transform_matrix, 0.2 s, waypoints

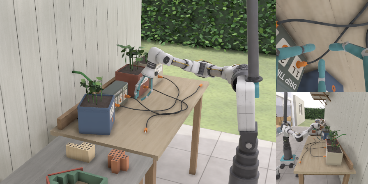R 682 -203 921, 30 24 -92, -54 84 4, 33, tips 0 -23 200, 20 12 200, -20 11 200. Base. Camera 123 1872 1871, 24 -89 -39, -96 -27 1
matrix: -0.782 -0.544 0.304 0.682 -0.489 0.838 0.244 -0.203 -0.388 0.042 -0.921 0.921; gripper: 0.033; thumb: 0.000 -0.023 0.200; index: 0.020 0.012 0.200; middle: -0.020 0.011 0.200
base: 0.000 0.000 0.000

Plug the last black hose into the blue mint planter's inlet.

matrix: -0.665 -0.706 0.243 0.660 -0.640 0.707 0.301 -0.165 -0.384 0.045 -0.922 0.918
